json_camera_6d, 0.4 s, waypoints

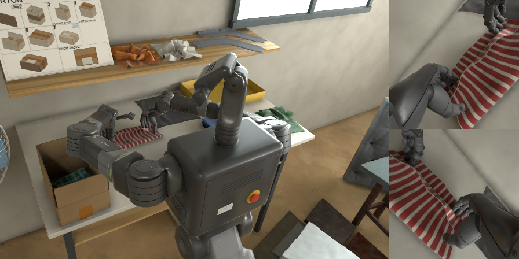R -223 -3 1612, -4 83 56, -73 -41 55, 55, tips 15 12 124, 21 82 126, 4 82 125, -13 83 121, -27 85 110. L -388 47 1519, -8 84 53, 29 53 -79, 55, tips 15 -12 125, 21 -82 126, 4 -82 126, -13 -83 121, -27 -84 109. Base. Camera 1805, 10 -80 -60
{"right": {"position": [-0.223, -0.003, 1.612], "rotation": [-0.680, 0.385, -0.624, -0.732, -0.406, 0.547], "gripper": 0.055, "thumb": [0.015, 0.012, 0.124], "index": [0.021, 0.082, 0.126], "middle": [0.004, 0.082, 0.125], "ring": [-0.013, 0.083, 0.121], "little": [-0.027, 0.085, 0.110]}, "left": {"position": [-0.388, 0.047, 1.519], "rotation": [0.952, -0.091, 0.293, 0.295, 0.531, -0.794], "gripper": 0.055, "thumb": [0.015, -0.012, 0.125], "index": [0.021, -0.082, 0.126], "middle": [0.004, -0.082, 0.126], "ring": [-0.013, -0.083, 0.121], "little": [-0.027, -0.084, 0.109]}, "base": [0.000, 0.000, 0.000]}

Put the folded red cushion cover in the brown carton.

{"right": {"position": [-0.242, -0.029, 1.634], "rotation": [-0.681, 0.384, -0.623, -0.725, -0.470, 0.503], "gripper": 0.055, "thumb": [0.015, 0.011, 0.124], "index": [0.021, 0.082, 0.126], "middle": [0.004, 0.082, 0.125], "ring": [-0.013, 0.083, 0.121], "little": [-0.027, 0.085, 0.110]}, "left": {"position": [-0.408, 0.019, 1.541], "rotation": [0.952, -0.090, 0.293, 0.287, 0.597, -0.749], "gripper": 0.056, "thumb": [0.015, -0.012, 0.125], "index": [0.021, -0.083, 0.126], "middle": [0.004, -0.083, 0.126], "ring": [-0.013, -0.083, 0.121], "little": [-0.028, -0.085, 0.109]}, "base": [0.000, 0.000, 0.000]}
